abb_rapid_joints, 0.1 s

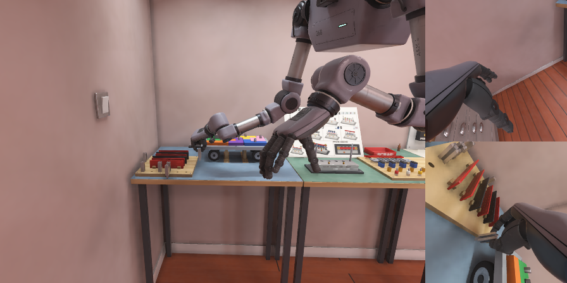R joints 3 7 66 -50 -48 48, 460 -445 62, -11 -49 -87, 89 -43 13, 2, tips 14 34 124, 21 59 125, 5 44 65, -12 41 57, -27 39 53. L joints -22 7 134 1 -76 0, 340 301 222, -1 9 -100, -100 4 2, 96, tips 15 12 123, 26 -105 124, 5 -106 125, -16 -106 122, -40 -102 103. Torso joints 649. Base. Camera 590 784 415, -15 -96 -24, -99 16 0
T_ROB_R: MoveAbsJ [3.0,6.8,65.6,-50.4,-47.7,47.6], vmax, fine, tool0;
T_ROB_R: g_MoveTo 2.0;
T_ROB_R: Set_thumb [13.9,34.3,124.3];
T_ROB_R: Set_index [21.5,58.9,125.3];
T_ROB_R: Set_middle [5.0,43.8,65.1];
T_ROB_R: Set_ring [-11.6,41.2,57.4];
T_ROB_R: Set_little [-27.4,38.7,52.6];
T_ROB_L: MoveAbsJ [-22.2,6.6,134.2,0.8,-75.9,0.3], vmax, fine, tool0;
T_ROB_L: g_MoveTo 96.0;
T_ROB_L: Set_thumb [15.0,12.0,123.1];
T_ROB_L: Set_index [25.9,-105.4,124.4];
T_ROB_L: Set_middle [5.0,-106.2,125.3];
T_ROB_L: Set_ring [-16.1,-106.3,121.7];
T_ROB_L: Set_little [-39.7,-102.0,103.2];
Set_torso [648.8];
Set_base [0.0,0.0,0.0];

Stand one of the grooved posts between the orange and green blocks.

T_ROB_R: MoveAbsJ [0.6,5.3,75.8,-47.2,-53.5,40.5], vmax, fine, tool0;
T_ROB_R: g_MoveTo 0.0;
T_ROB_R: Set_thumb [15.5,42.0,122.0];
T_ROB_R: Set_index [20.5,50.9,122.4];
T_ROB_R: Set_middle [5.0,43.8,63.4];
T_ROB_R: Set_ring [-11.4,41.2,57.4];
T_ROB_R: Set_little [-27.3,39.3,51.5];
Set_base [-0.2,0.1,0.0];
